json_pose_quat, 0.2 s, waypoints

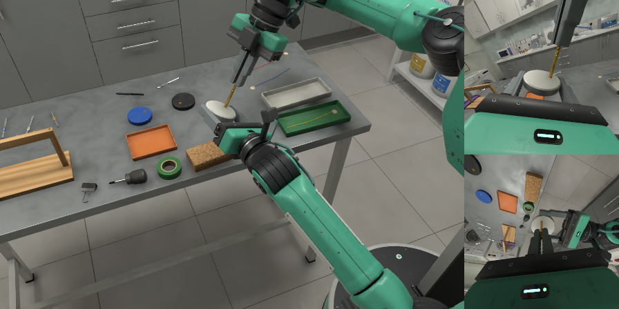R 489 -392 1117, 46 9 -88, -47 87 -16, 5. L 540 -380 1052, 20 -98 1, -87 -18 -46, 69. Camera 754 255 1646, -24 -63 -74, -93 37 0
{"right": {"position": [0.489, -0.392, 1.117], "rotation": [0.242, -0.256, 0.935, -0.020], "gripper": 0.005}, "left": {"position": [0.540, -0.380, 1.052], "rotation": [0.304, 0.425, -0.562, 0.641], "gripper": 0.069}}

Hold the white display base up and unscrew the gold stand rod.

{"right": {"position": [0.488, -0.392, 1.118], "rotation": [0.242, -0.257, 0.935, -0.020], "gripper": 0.017}, "left": {"position": [0.540, -0.380, 1.051], "rotation": [0.303, 0.425, -0.563, 0.641], "gripper": 0.059}}
